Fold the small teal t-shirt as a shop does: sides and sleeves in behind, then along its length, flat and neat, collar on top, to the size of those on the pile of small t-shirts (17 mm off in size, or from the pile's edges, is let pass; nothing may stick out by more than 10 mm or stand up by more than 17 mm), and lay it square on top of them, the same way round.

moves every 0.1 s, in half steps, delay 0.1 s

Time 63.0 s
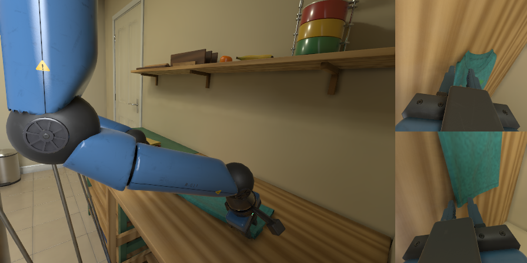C512 R541593367534584542553446565036e451517312 L467593427535584542553445565036e372514403

R483464480486500512504 L483464482485500514504
R488464486482500515500 L490464486480500517500
R494468492480500517500 L494470492480500515500
R499482497486500510500 L499482496489500509500
L501494498
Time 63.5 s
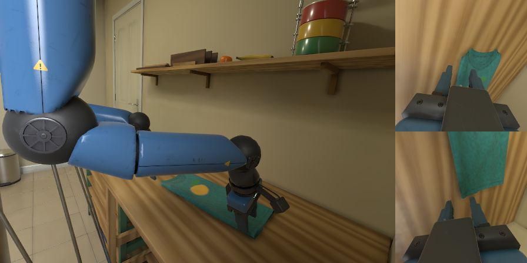C512 R538585364524593529558462572040e453517313 L464585424524593529558462572040e371514401

R500500500
hold
hold
hold
R496492505497514503503 L523490512496512505500
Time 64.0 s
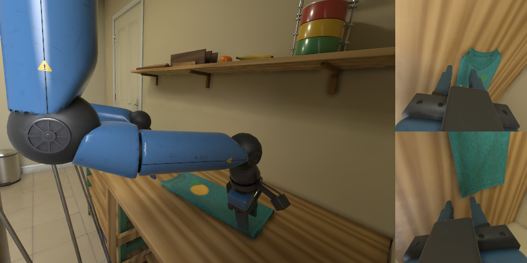C512 R538584364524593529558463572040e453517313 L464585424524593529558462572040e372514401

R492486512493526508504 L548482522493526508503
R493484516492530510500 L555480524492530510500
R491484516493530508506 L553482524492530510505
R488484517495530509500 L551480523493530508500
R488484517495530509500 L550480521495530509506
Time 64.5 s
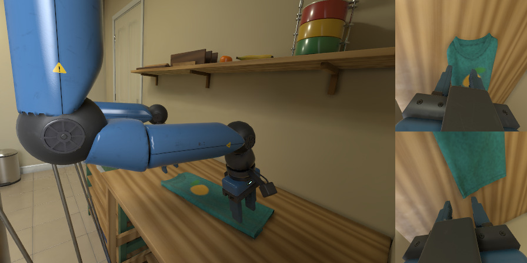C512 R535580368522596517578472555046e456517314 L478580430522596516579473556045e387517401

R486484517495528509500 L549482518495530509500
R484484518495528509503 L547482517496528507500
R486486518495528509500 L548484516496528507500
R486486518495528509500 L546486513496528507504
R483488520498528508500 L545486511498528508500
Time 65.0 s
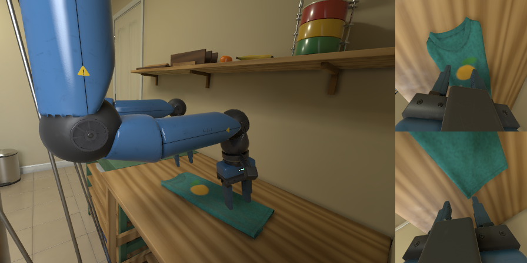C512 R531576372518598506593481533049e460517317 L491575435518598506593481532050e404517406

R485488520498528506503 L542486507498528508500
R483490520498528506500 L541488505498528506500
R482490522500528506500 L539490504499528504500
R482490522500526506500 L538490500499526504500
R481492521501526504500 L537492497501526504503
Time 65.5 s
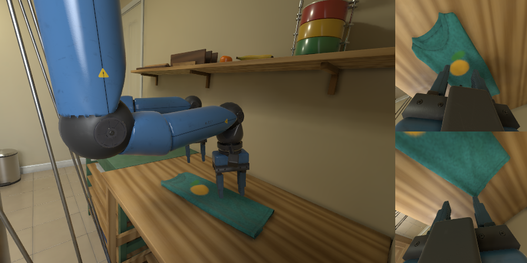C512 R527573378513599501599487507052e463517321 L502572436513599501599487507050e419514411

R482492524501526504500 L537492497501526504500
R482490524501526504503 L536492499501526504504
R479490525501526504500 L536492499501526504500
R477492524501526504504 L535492497501526504500
R477492524503526505500 L535492497501526503500
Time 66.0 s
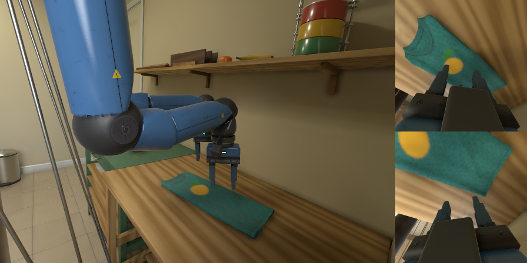C512 R521571385509600498598490482056e465517324 L512570436509600499598491482054e431509413

R477494524503526505500 L535494497501526503500
R477494526501524504500 L533494494501524504503
R477494526501524504500 L533494494501524504500
R476492528503524505500 L533494494503524505500
R474494529503524505503 L532496492503524503500
